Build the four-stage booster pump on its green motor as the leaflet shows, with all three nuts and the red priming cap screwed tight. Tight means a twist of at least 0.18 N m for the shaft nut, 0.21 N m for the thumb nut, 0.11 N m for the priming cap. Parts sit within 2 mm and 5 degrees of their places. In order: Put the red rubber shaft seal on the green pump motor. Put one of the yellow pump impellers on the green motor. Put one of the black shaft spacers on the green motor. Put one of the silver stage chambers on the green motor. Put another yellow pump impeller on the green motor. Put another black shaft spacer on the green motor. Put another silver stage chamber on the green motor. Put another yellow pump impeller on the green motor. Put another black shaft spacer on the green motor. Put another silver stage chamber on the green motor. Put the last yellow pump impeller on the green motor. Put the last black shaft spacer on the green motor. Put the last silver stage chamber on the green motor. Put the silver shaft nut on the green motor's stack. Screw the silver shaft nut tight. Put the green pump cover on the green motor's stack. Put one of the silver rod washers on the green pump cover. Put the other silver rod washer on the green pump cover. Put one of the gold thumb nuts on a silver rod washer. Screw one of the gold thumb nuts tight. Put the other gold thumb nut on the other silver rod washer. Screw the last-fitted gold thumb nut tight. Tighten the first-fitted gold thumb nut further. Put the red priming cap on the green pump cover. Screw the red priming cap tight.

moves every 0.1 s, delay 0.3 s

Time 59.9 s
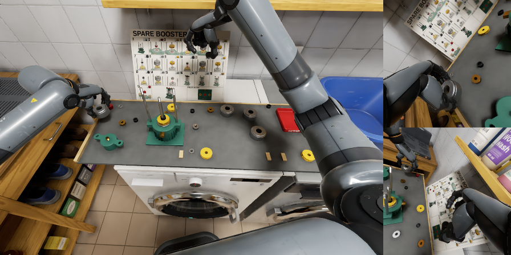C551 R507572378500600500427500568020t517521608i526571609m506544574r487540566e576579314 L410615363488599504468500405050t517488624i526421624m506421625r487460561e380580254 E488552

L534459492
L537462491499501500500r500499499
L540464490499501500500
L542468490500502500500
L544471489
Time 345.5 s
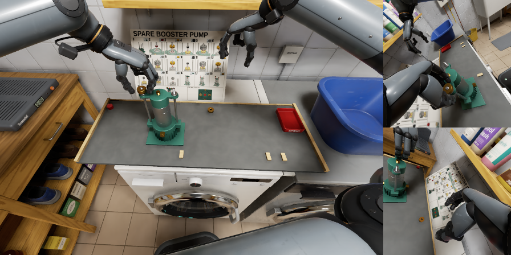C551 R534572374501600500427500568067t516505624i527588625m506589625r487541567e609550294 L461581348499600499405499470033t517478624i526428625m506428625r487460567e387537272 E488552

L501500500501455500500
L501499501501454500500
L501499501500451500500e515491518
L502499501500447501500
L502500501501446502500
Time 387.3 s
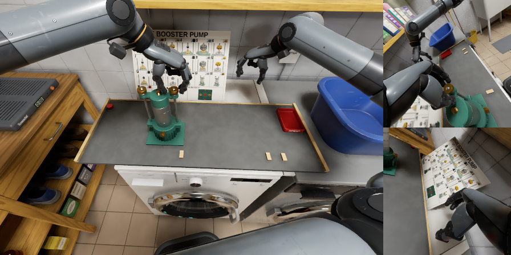C551 R556599389501600500427500568067t516505624i527588625m506589625r487541567e610560293 L485580347499600499404499473033t517478624i526428625m506428625r487460566e397538283 E488552

L501500500500451500500
L501500501501449501500
L501500501501447501500
L501499501501446501500
L501499501501446501500e543489524
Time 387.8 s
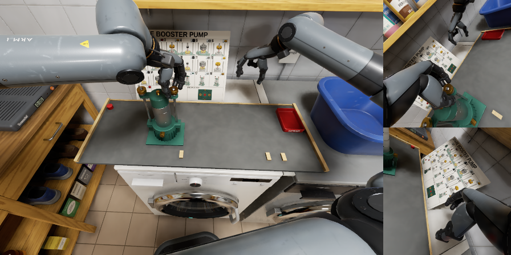C551 R556599389501600500427500568067t516505624i527588625m506589625r487541567e610560293 L485580347500600499461499408033t517478624i526428625m506428625r487460566e396529279 E488552

L501499500501456502500
L501499500500477502500
L500500500500493501500
hold
hold
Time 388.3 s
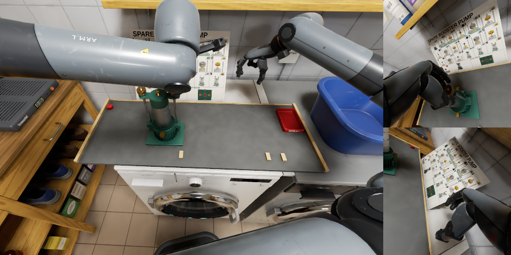C551 R556600389501600500427500568067t516505624i527588625m506589625r487541567e610560292 L486581347501600500551500414033t517478624i526428625m506428625r487460566e413525290 E488552

hold
Lt500498500i500503500m500503500
Lt500495500i499506500m500506500
Lt500495500
L499500499t500495500i499506500m500506500
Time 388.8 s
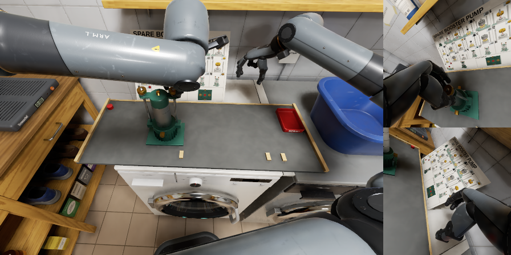C551 R556599389501600500427500568067t516505624i527588625m506589625r487541567e610560293 L486581348500600500556500417033t517478624i526428625m506428625r487460566e416524291 E488552

Lt500496500i499506500m500506500
Lt500501500i500504500m500506500
Lt500497499i500503499m500502499
Lt501489497i500505498m500504497r500500498
Lt501481495i499508497m500506496r500500497
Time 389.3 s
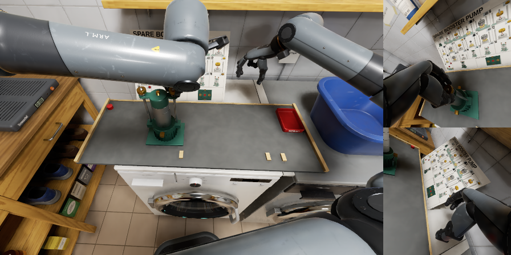C551 R556600389501600500427500568067t516505624i527588625m506589625r487541567e610560293 L486581347500600500556500417021t517474624i525435625m506436625r487460566e415524291 E488552

Lt502481494i499509497m500508496
L500499500500501500500t502482495i499510497r500500497
L500499500500506500500m500509497r500500497
L500499500500514500500
L500500499500529499500r500500497e477503488
